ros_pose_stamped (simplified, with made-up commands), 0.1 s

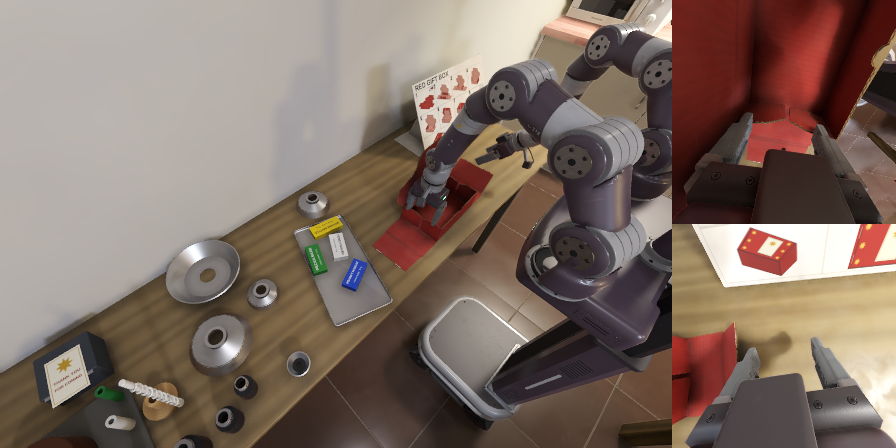R 450 -318 66, 60 4 -80, 7 -100 0, 74. L 421 105 84, 0 1 -100, -100 -9 0, 86. Base. Camera 128 723 844, 46 -40 -79, -66 -75 -1
right_pose: {position: {x: 0.4501, y: -0.3177, z: 0.0662}, orientation: {x: -0.948, y: -0.033, z: -0.316, w: 0.011}}
right_gripper: {position: 0.0740}
left_pose: {position: {x: 0.4211, y: 0.1045, z: 0.0838}, orientation: {x: -0.739, y: 0.673, z: 0.004, w: 0.005}}
left_gripper: {position: 0.0855}
base: {forward: 0.0000, left: 0.0000, turn_left: 0.000}

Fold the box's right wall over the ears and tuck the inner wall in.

right_pose: {position: {x: 0.4506, y: -0.3106, z: 0.0564}, orientation: {x: -0.947, y: -0.030, z: -0.319, w: 0.008}}
left_pose: {position: {x: 0.4193, y: 0.1044, z: 0.0716}, orientation: {x: -0.737, y: 0.675, z: 0.012, w: -0.006}}
left_gripper: {position: 0.0863}
base: {forward: -0.0001, left: -0.0001, turn_left: 0.000}
